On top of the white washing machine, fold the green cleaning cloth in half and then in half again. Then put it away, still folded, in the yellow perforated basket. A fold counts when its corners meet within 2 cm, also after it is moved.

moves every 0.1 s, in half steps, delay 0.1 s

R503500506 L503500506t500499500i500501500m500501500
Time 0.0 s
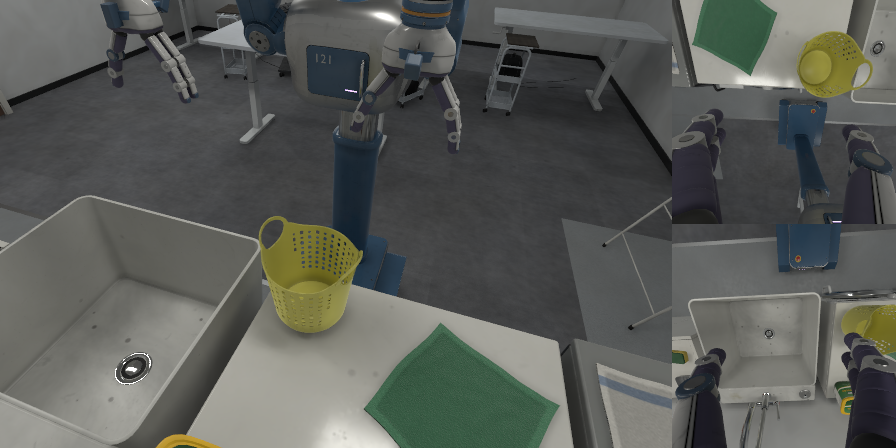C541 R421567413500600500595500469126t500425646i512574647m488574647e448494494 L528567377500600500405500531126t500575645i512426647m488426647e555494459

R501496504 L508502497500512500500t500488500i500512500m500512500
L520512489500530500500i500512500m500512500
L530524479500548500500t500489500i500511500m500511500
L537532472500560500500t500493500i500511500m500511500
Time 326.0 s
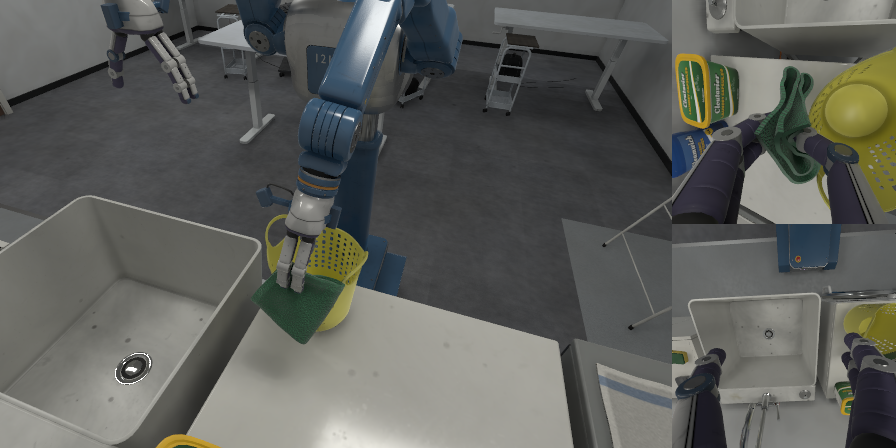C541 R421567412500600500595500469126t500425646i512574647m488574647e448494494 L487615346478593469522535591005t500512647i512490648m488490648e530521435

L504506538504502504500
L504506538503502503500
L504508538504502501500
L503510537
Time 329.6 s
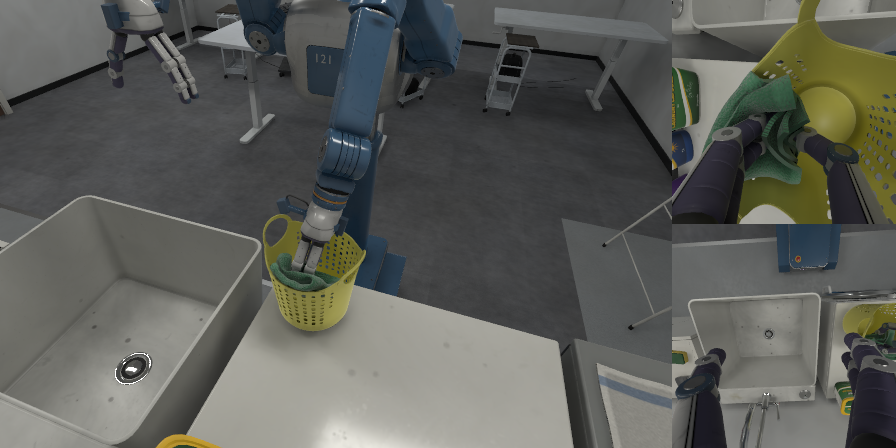C541 R421567412500600500595500469126t500425646i512574647m488574647e448494494 L490633363473592472522534592004t500512647i512490648m488490648e526520438

hold
hold
hold
hold
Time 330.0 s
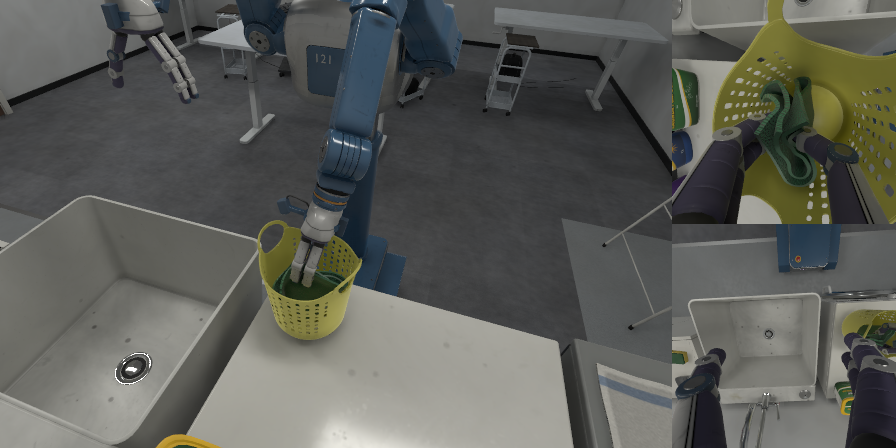C541 R421567412500600500595500469126t500425646i512574647m488574647e448494494 L490633363473592473522533592004t500512647i512490648m488490648e526520438

hold
hold
hold
hold
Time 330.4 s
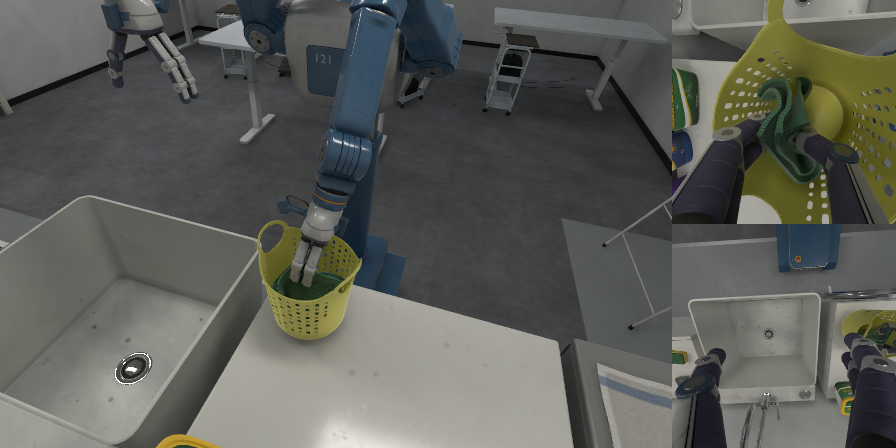C541 R421567413500600500595500469126t500425646i512574647m488574647e448494494 L490632363473592473522533592004t500512647i512490648m488490648e526520438

hold
hold
hold
hold
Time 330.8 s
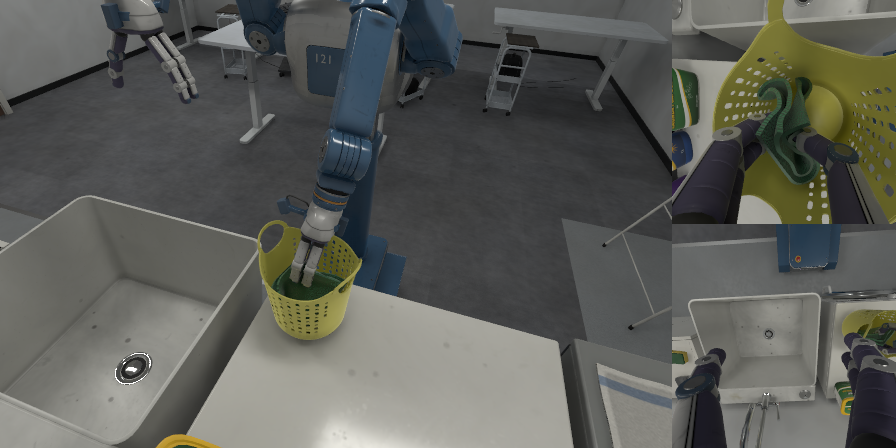C541 R421567413500600500595500469126t500425646i512574647m488574647e448494494 L490632363473592473522533592004t500512647i512490648m488490648e526520438

hold
Rt500496498i500504498m500504498
Rt500487492i500514493m500514493
Rt500479486i500522487m500522487
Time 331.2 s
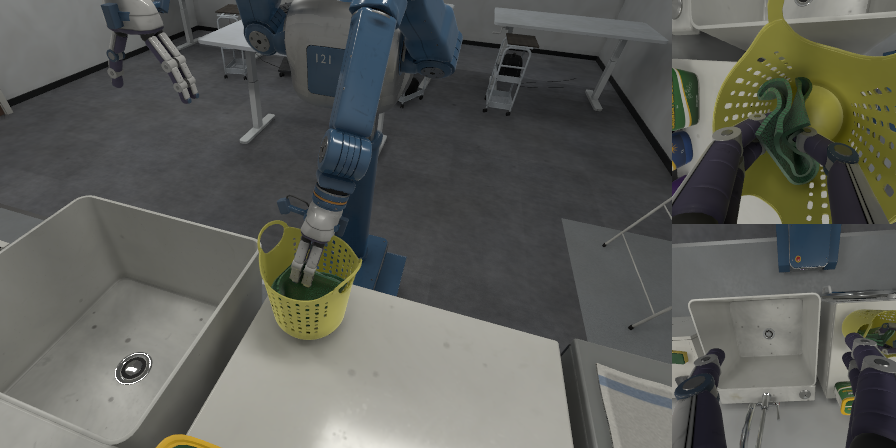C541 R421567413500600500595500469126t500424645i512574646m488574646e448494494 L490632363473592473522533592004t500512647i512490648m488490648e526520438

Rt500478483i500524484m500524484
Rt500485487
hold
Rt500497497
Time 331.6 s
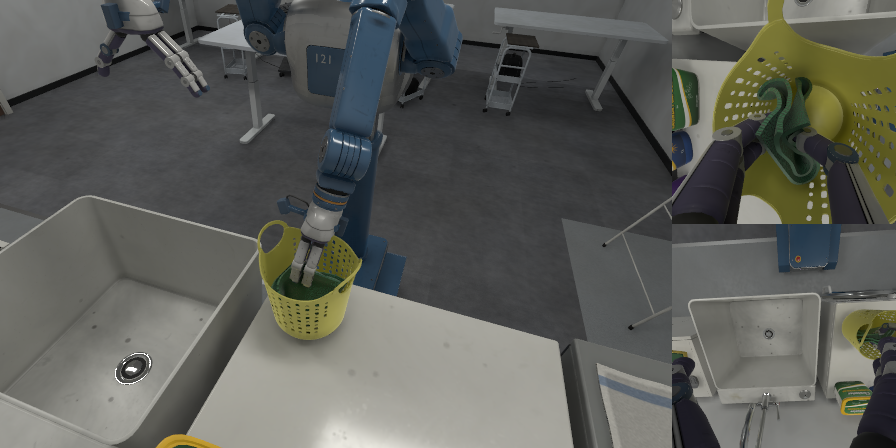C541 R421567413500600500595500469126t500400627i512600630m488600630e448494494 L490632363473592473522533592004t500512647i512490648m488490648e526520438

hold
hold
R506512500503510489500
R511528494507520479500
R511536492509524475500
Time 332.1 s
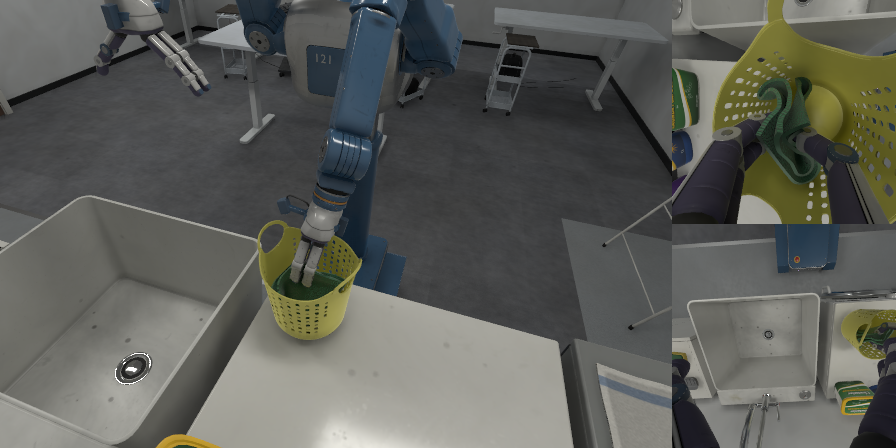C541 R422568412503600501594497466126t500398626i512602629m488602629e447495493 L490632363473592473522533592004t500512647i512490648m488490648e526520438

R511538492510524473500
R516538493509524472500
R517538494509526472500
R516538493509526472500
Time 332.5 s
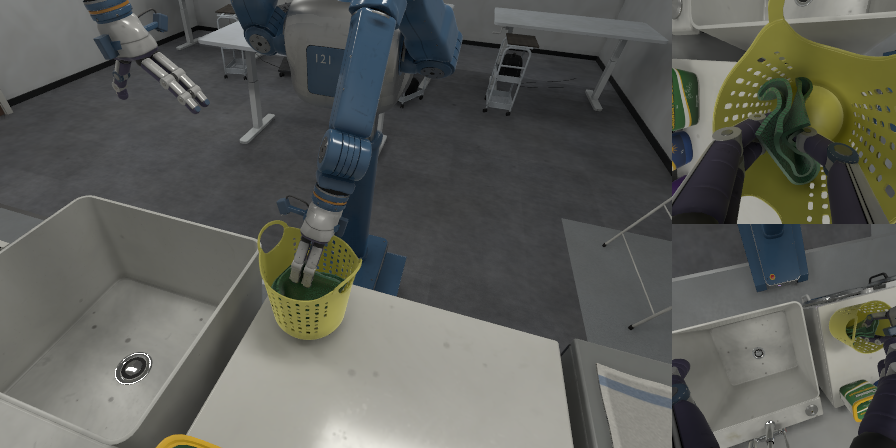C541 R424576410523597506585483450126t500398626i512602629m488602629e439500487 L490633363473592473522533592004t500512647i512490648m488490648e526520438

R516538493509524472500
R516540493509524472500
R514540492509526472500
R516540493510526473500
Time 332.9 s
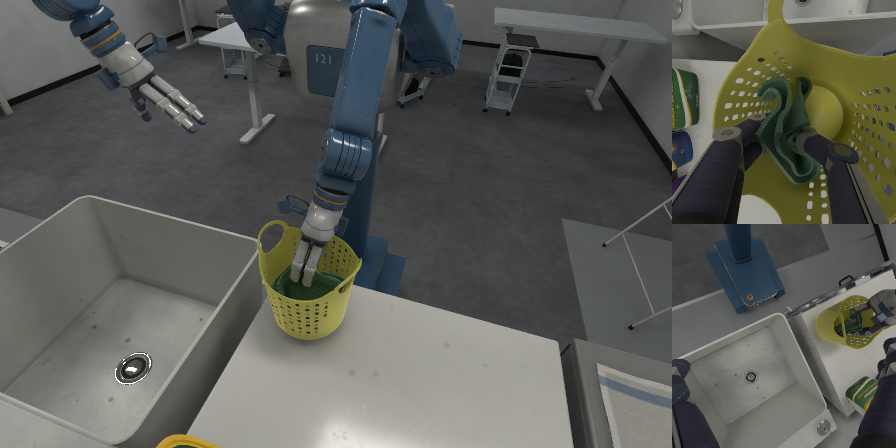C541 R428584407544590507569471434126t500398626i512602629m488602629e432506481 L490632363473592473522533592004t500512647i512490648m488490648e526520438

R517540494510526473500
R517540494509526472500
R517542492509526472500
R517542492509526472500
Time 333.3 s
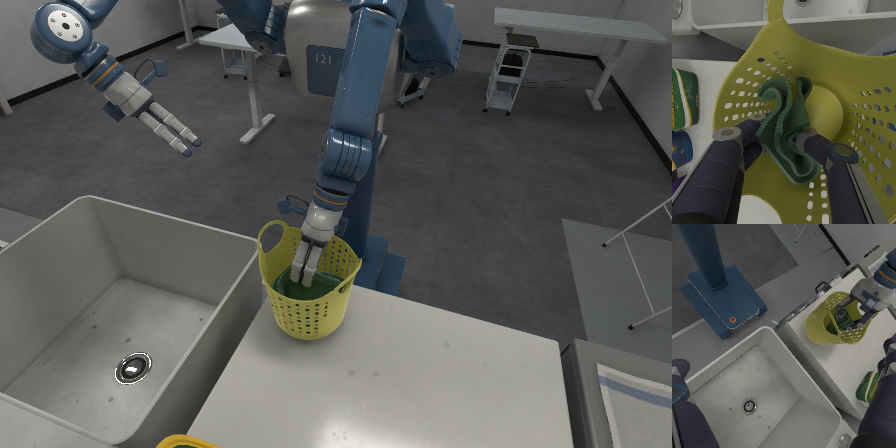C541 R431592405559581504552466422126t500398626i512602629m488602629e425512477 L490632363473592473522533592004t500512647i512490648m488490648e526520438

R517542492509526472500
R518544493509526472500
R518544493509526472500
R520546492509526472500
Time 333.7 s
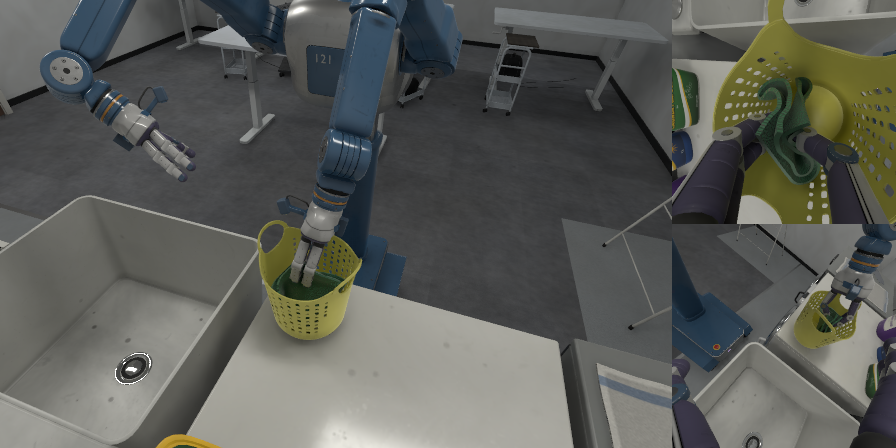C541 R436602402576565495526463411126t500398626i512602629m488602629e420520473 L490633363473592473522533592004t500512647i512490648m488490648e526520438

R520550492509526472500
R520552492510526473500
R520552492510526473500
R523554492509528472500
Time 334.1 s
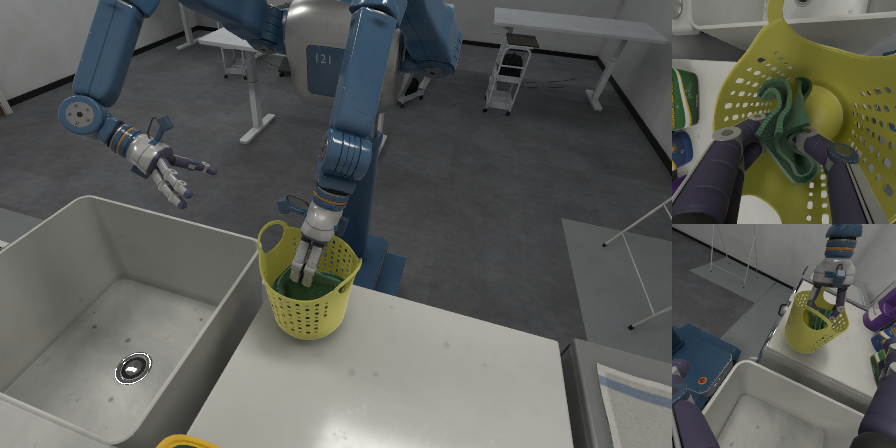C541 R440611399585551486505466406126t500398626i512602629m488602629e416529469 L490632363473592473522533592004t500512647i512490648m488490648e526520438

R523554492509526472500
R524552490510526473500
R525554489510526473500
R528554489509526472500
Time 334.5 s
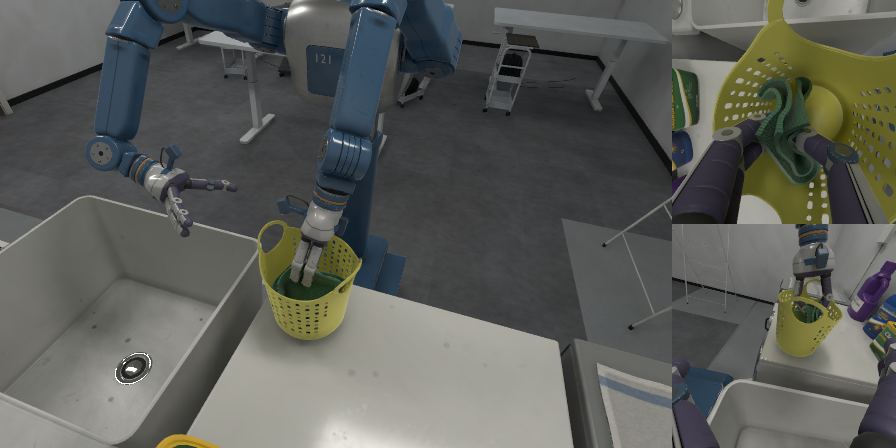C541 R444622396590534473481474405126t500398626i512602629m488602629e414540464 L490632363473592473522533592004t500512647i512490648m488490648e526520438

R530552487509526472500
R534550486510526473500
R537548483509524475500
R541544482507518482500
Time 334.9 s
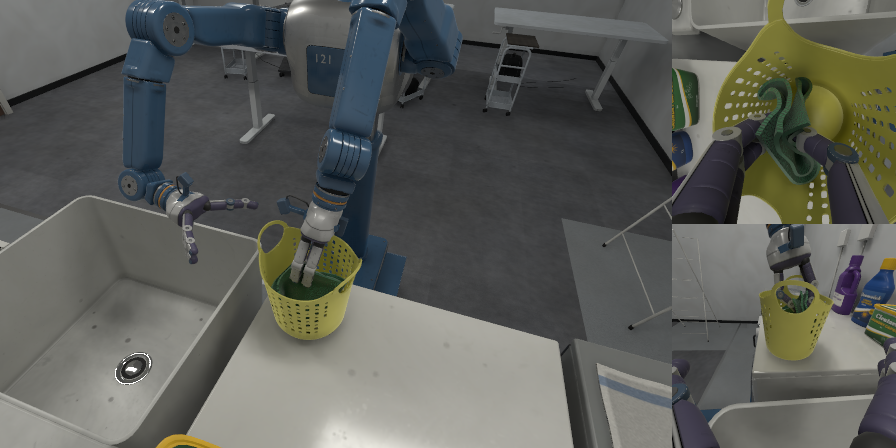C541 R450633392589518458460487409126t500398626i512602629m488602629e417553458 L490633363473592473522533592004t500512647i512490648m488490648e526520438

R544538479504512487500
R541530479501510493500
R537526483501508493500
R528518489501506496500
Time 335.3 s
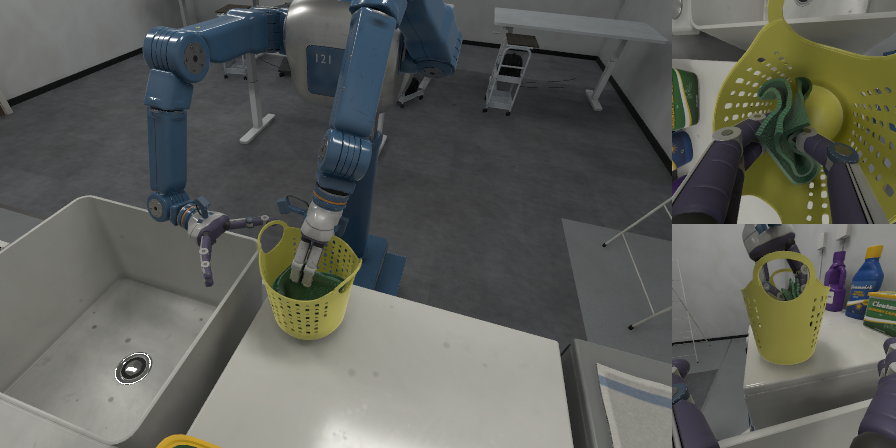C541 R459642387585509449449497414126t500398626i512602629m488602629e424563452 L490632363473592473522533592004t500512647i512490648m488490648e526520438

R523512492501504496500
R514506497
hold
hold
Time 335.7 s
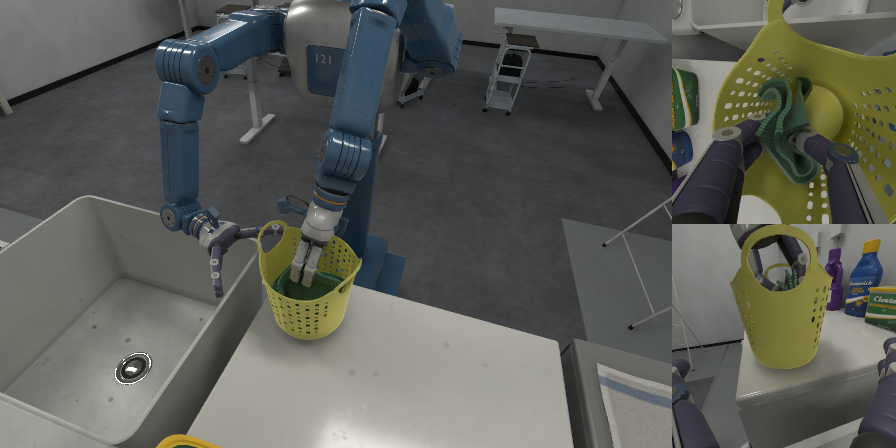C541 R464646383584507445445500416126t500398626i512602629m488602629e429567450 L490632363473592473522533592004t500512647i512490648m488490648e526520438

hold
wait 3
R501496507
hold
hold
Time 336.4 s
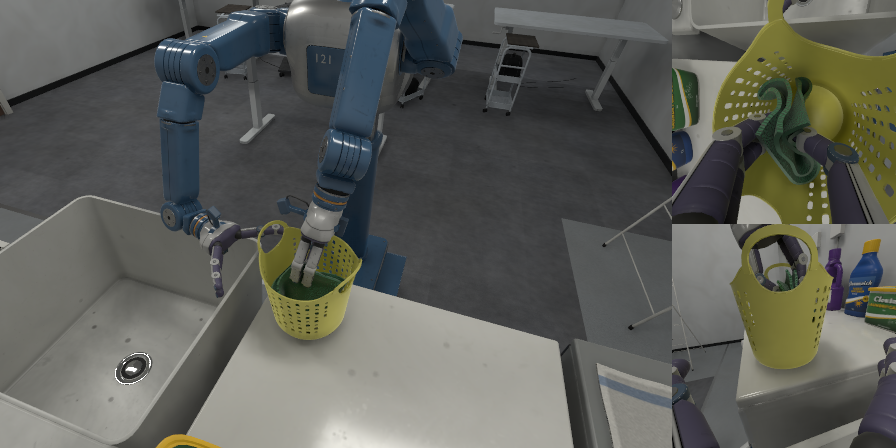C541 R464646384583507445445500416126t500398626i512602629m488602629e428567450 L490633363473592473522533592004t500512647i512490648m488490648e526520438

hold
R513498496
R525498489
R538498482
R542498477
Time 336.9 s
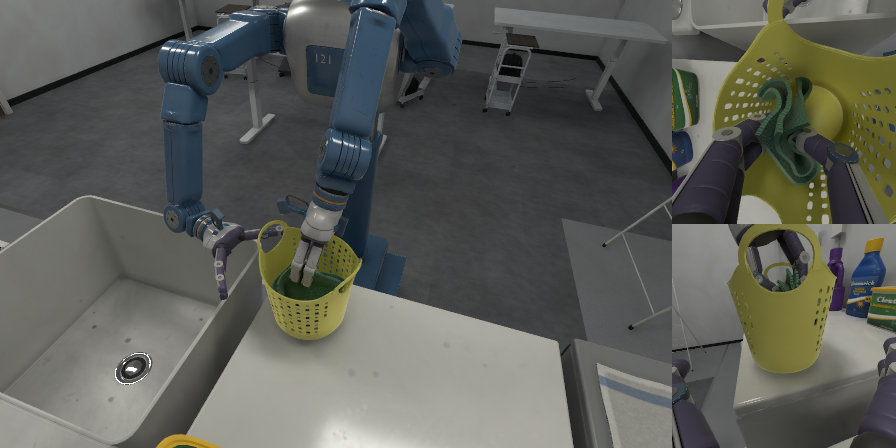C541 R467646382583507445445500416126t500398626i512602629m488602629e430567450 L490632363473592473522533592004t500512647i512490648m488490648e526520438

R547498476
R547498476
R545496477
R542496477
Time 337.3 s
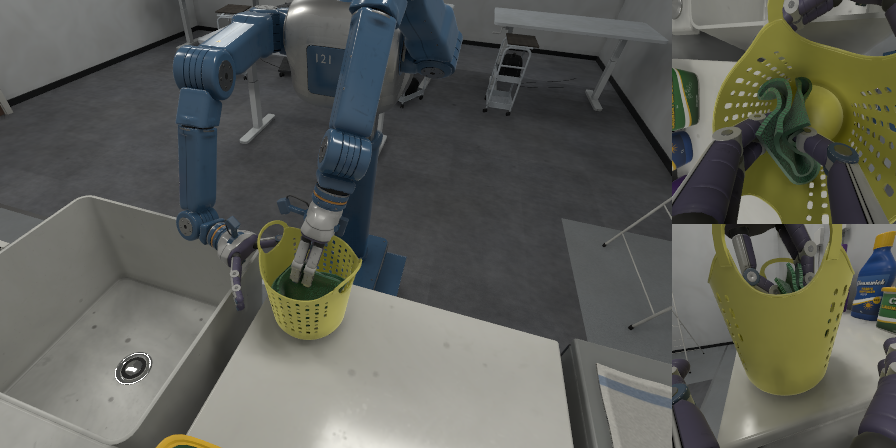C541 R477647375584507446445500416126t500398626i512602629m488602629e438569447 L490632363473592473522533592004t500512647i512490648m488490648e526520438

R538498482
R531498486
R525496492
R520496494 L499498510
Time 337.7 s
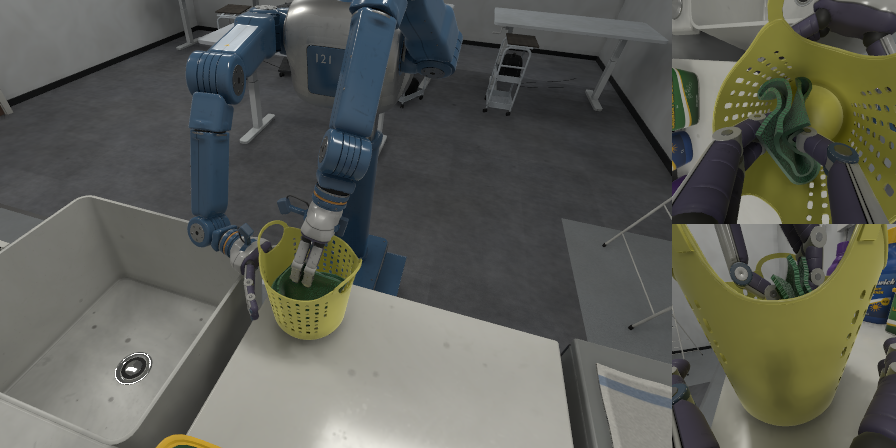C541 R484647371584507445445500416126t500398626i512602629m488602629e443571446 L490633363473592473522533592004t500512647i512490648m488490648e526520438

R513496499
hold
R503496506
hold
Rt500506505i500493504m500493504
Rt500512510i500487508m500487508
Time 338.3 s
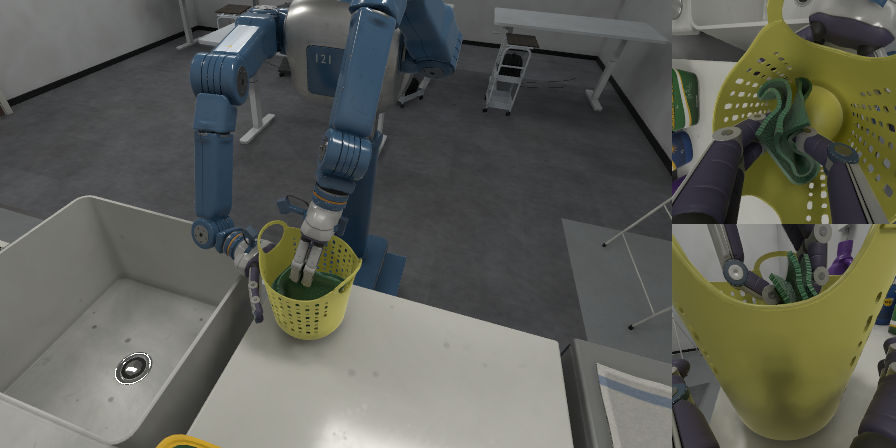C541 R486647370583507445445500416126t500398626i512602629m488602629e445571446 L490632363473592473522533592004t500512647i512490648m488490648e526520438

Rt500512510i500487508m500487508
Rt500511509i500488508m500488508
Rt500511508i500488508m500488508
Rt500501500i500498501m500498501
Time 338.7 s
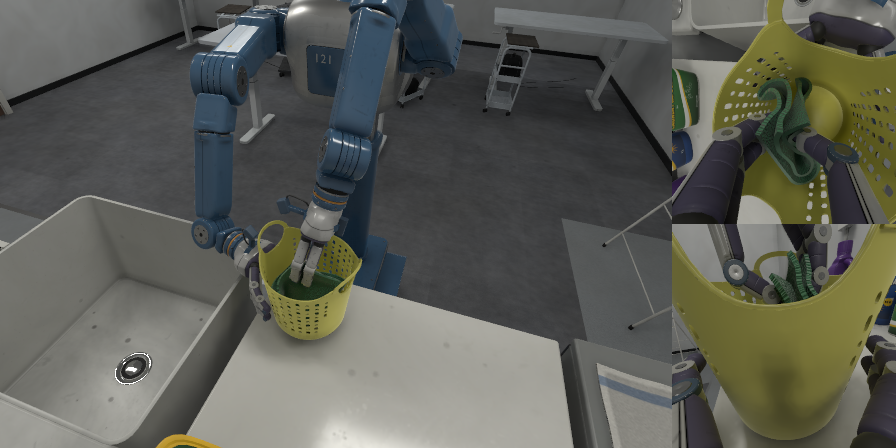C541 R486647370583507445445500416126t500411636i512588638m488588638e445571446 L490632363473592473522533592004t500512647i512490648m488490648e526520438

Rt500503502i500497502m500497502
Rt500503501i500498501m500498501
Ri500497502
hold
